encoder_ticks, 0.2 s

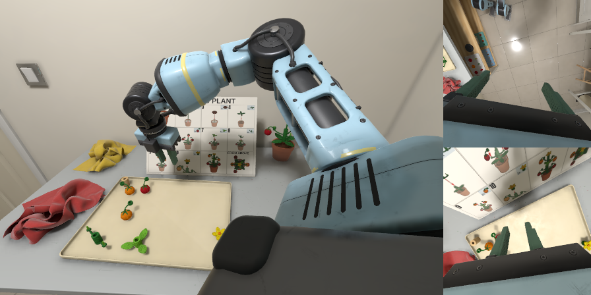R joints -17 137 35 93 -73 74 111, 554 -398 129, 4 -25 -97, -98 -22 1, 33. L joints 20 138 37 90 139 -104 28, 412 339 412, 0 0 -100, 0 100 0, 110. Torso joints 361. Base. Head -60 32. Camera 175 -77 464, 42 -74 -53, -87 -50 0
1856,3610,2442,3101,1218,2888,3308,33,2270,3621,2474,3077,3631,865,2369,110,361,0,0,2048,1365,2411

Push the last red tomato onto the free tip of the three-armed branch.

1739,3636,2562,3032,1134,2899,3237,33,2270,3620,2474,3077,3631,865,2369,110,361,0,0,2048,1365,2411
